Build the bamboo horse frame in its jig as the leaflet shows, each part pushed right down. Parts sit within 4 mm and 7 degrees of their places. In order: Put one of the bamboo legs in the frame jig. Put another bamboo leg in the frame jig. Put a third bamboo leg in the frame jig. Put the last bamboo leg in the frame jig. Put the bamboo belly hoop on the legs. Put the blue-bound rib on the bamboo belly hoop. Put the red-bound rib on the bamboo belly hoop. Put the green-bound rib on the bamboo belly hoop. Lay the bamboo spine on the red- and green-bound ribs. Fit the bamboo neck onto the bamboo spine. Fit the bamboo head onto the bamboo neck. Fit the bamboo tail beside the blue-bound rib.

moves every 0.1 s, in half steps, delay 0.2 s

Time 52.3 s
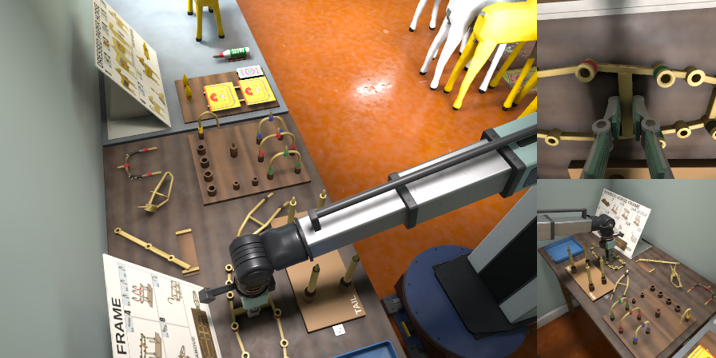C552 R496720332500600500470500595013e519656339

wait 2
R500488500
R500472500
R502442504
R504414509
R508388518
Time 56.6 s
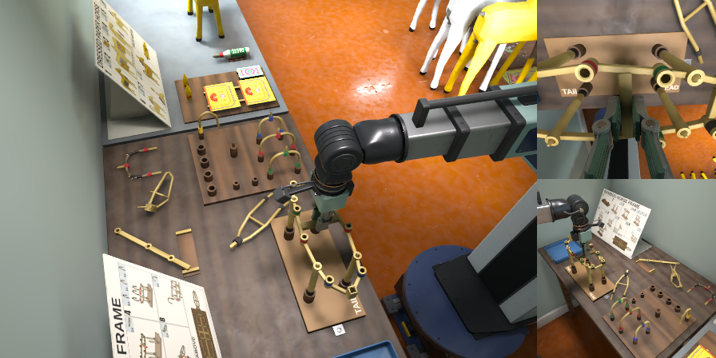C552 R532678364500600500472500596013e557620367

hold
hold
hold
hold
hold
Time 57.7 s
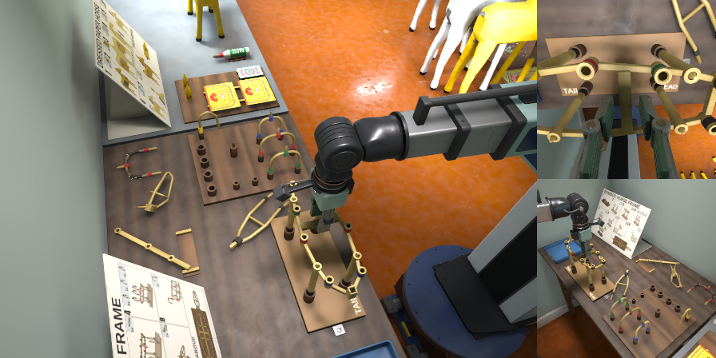C552 R532676364500600500472500596033e557618367

R463470607
R461478623
R459484630
R462492636
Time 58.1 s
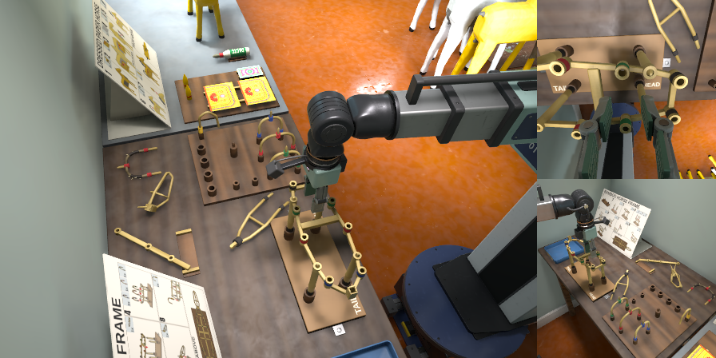C552 R528671375500600500472500596034e553613377

R464500637
R469510637
R471516636
R473522635
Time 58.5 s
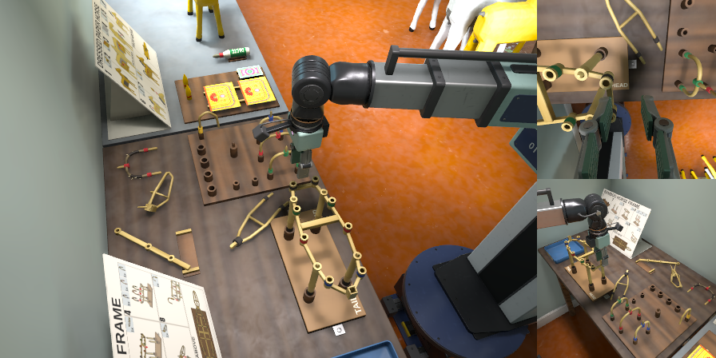C552 R520669399500600500472500596034e545612399

R473526637
R475532636
R475534636
R474536635
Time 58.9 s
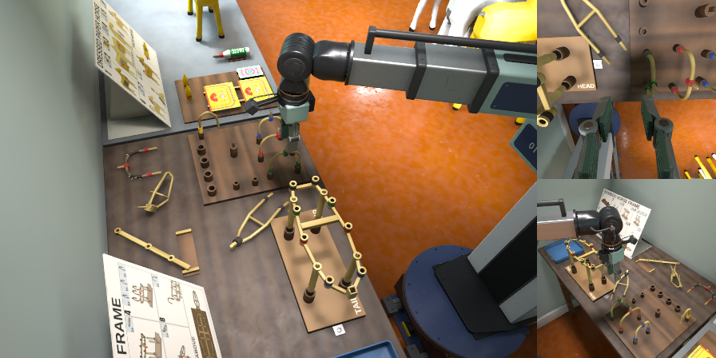C552 R516672421500600500472500596034e540615418

R474536633
R473536631
R475536621
R476534608
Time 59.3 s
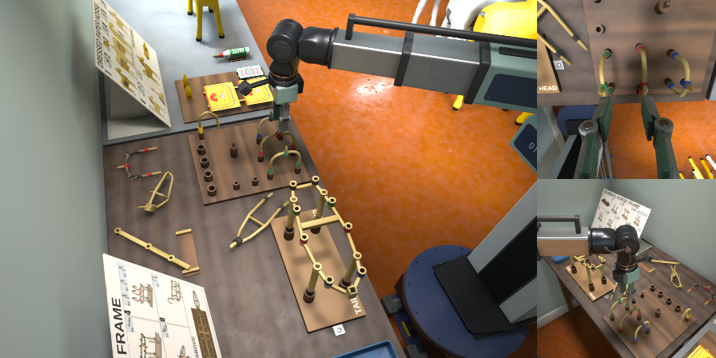C552 R511678443500600500472500596034e534620437

R482528581
R487522556
R493514529
hold
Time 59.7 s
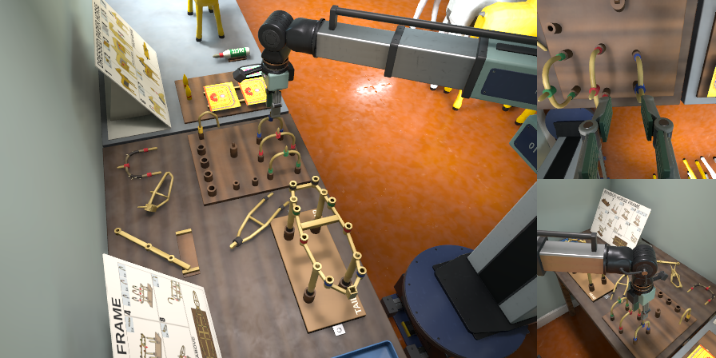C552 R508683459500600500472500596034e531624449

hold
hold
hold
R500508500
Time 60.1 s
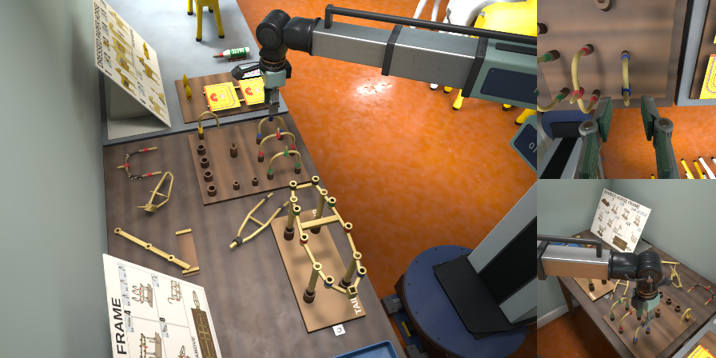C552 R507685462500600500472500596034e530626452

R502518499500498500500
R502534499
R502546499
R500550500
R500548500
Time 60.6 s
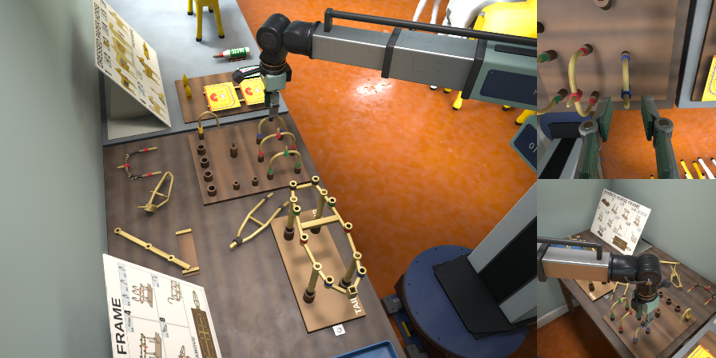C552 R507689462500600500472500596034e530629452

R500538500
R500528500
R500516500
hold
